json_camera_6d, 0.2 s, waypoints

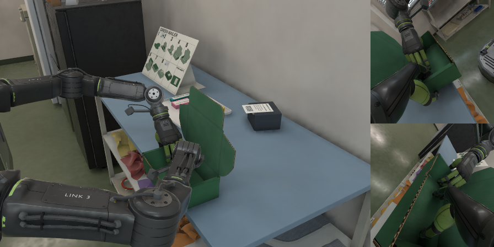R 1 193 1026, 26 79 56, -38 -44 81, 96, tips 16 -11 122, 21 104 124, 4 107 125, -12 106 122, -28 103 103. L -66 121 1133, 4 89 45, -45 -39 80, 32, tips 16 -27 123, 21 -72 125, 4 -76 125, -12 -85 121, -27 -73 109. Base. Camera 1437, -3 -88 -48
{"right": {"position": [0.001, 0.193, 1.026], "rotation": [-0.886, 0.423, -0.188, -0.383, -0.444, 0.810], "gripper": 0.096, "thumb": [0.016, -0.011, 0.122], "index": [0.021, 0.104, 0.124], "middle": [0.004, 0.107, 0.125], "ring": [-0.012, 0.106, 0.122], "little": [-0.028, 0.103, 0.103]}, "left": {"position": [-0.066, 0.121, 1.133], "rotation": [-0.890, 0.237, -0.389, -0.454, -0.388, 0.802], "gripper": 0.032, "thumb": [0.016, -0.027, 0.123], "index": [0.021, -0.072, 0.125], "middle": [0.004, -0.076, 0.125], "ring": [-0.012, -0.085, 0.121], "little": [-0.027, -0.073, 0.109]}, "base": [0.000, 0.000, 0.000]}

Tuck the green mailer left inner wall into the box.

{"right": {"position": [0.003, 0.211, 1.030], "rotation": [-0.886, 0.419, -0.197, -0.378, -0.410, 0.830], "gripper": 0.087, "thumb": [0.019, -0.008, 0.123], "index": [0.022, 0.091, 0.127], "middle": [0.004, 0.107, 0.125], "ring": [-0.012, 0.106, 0.122], "little": [-0.028, 0.104, 0.102]}, "left": {"position": [-0.065, 0.123, 1.137], "rotation": [-0.891, 0.235, -0.388, -0.452, -0.386, 0.804], "gripper": 0.024, "thumb": [0.016, -0.032, 0.123], "index": [0.020, -0.068, 0.124], "middle": [0.004, -0.074, 0.125], "ring": [-0.012, -0.083, 0.121], "little": [-0.028, -0.071, 0.109]}, "base": [0.000, 0.000, 0.000]}
